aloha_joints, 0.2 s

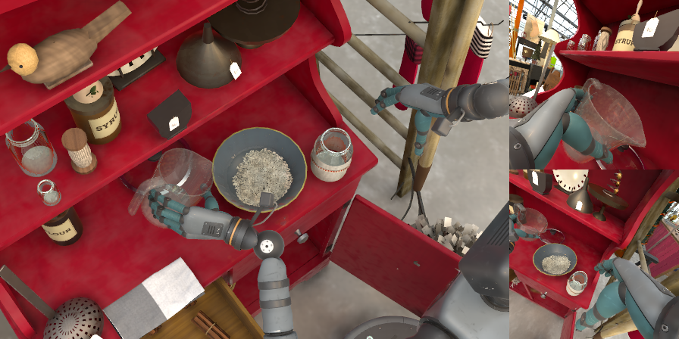R joints 130 52 -78 115 -82 94 -105, 385 -125 304, 4 23 -97, 100 -10 2, 96, tips 15 -12 123, 21 106 124, 4 107 126, -12 107 122, -28 105 102. L joints 39 32 -36 98 -28 -61 120, 643 228 145, 92 -18 -35, -33 -83 -45, 96, tips 15 14 122, 21 -110 122, 4 -108 125, -13 -104 122, -28 -101 104. Torso joints 647. Camera 156 559 1446, 29 -33 -90, -71 -70 3
[0.683, 0.558, -0.621, 1.715, -0.489, -1.063, 2.101, 1.00, 0.015, 0.014, 0.122, 0.021, -0.110, 0.122, 0.004, -0.108, 0.125, -0.013, -0.104, 0.122, -0.028, -0.101, 0.104, 2.263, 0.913, -1.362, 2.000, -1.430, 1.649, -1.824, 1.00, 0.015, -0.012, 0.123, 0.021, 0.106, 0.124, 0.004, 0.107, 0.126, -0.012, 0.107, 0.122, -0.028, 0.105, 0.102, 0.647]

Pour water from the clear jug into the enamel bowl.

[0.683, 0.559, -0.621, 1.716, -0.491, -1.062, 2.101, 0.97, 0.012, -0.021, 0.125, 0.021, -0.087, 0.126, 0.004, -0.089, 0.127, -0.012, -0.095, 0.124, -0.028, -0.102, 0.103, 2.263, 0.912, -1.362, 1.999, -1.429, 1.649, -1.824, 1.00, 0.015, -0.013, 0.123, 0.021, 0.106, 0.124, 0.004, 0.106, 0.126, -0.013, 0.107, 0.122, -0.028, 0.105, 0.102, 0.647]
